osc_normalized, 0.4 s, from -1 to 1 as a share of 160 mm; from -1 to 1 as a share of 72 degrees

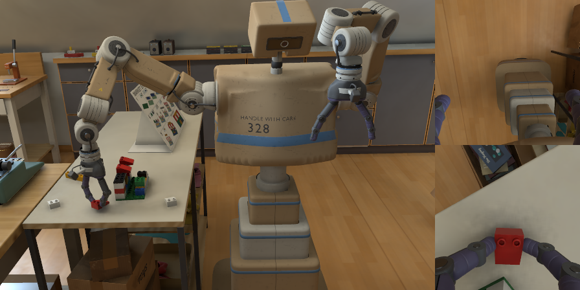R 256 -584 35, 0 0 -100, -50 -86 0, 25, tips 0 -20 145, 0 22 146. L 388 128 293, 0 0 -100, 0 -100 0, 126, tips 0 75 146, 0 -74 147. Base. Camera 1359 -167 666, -93 -3 -38, -2 100 -3

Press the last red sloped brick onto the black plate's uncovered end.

[-0.117, 0.080, 0.411, 0.002, -0.001, -0.188, 0.84, 0.000, 0.000, 0.000, 0.000, 0.000, 0.000, 0.001, 0.002, 0.000, 0.000, 0.000, 0.000, -1.00, 0.000, 0.000, 0.000, 0.000, 0.000, 0.000, 0.000, 0.000, 0.000]
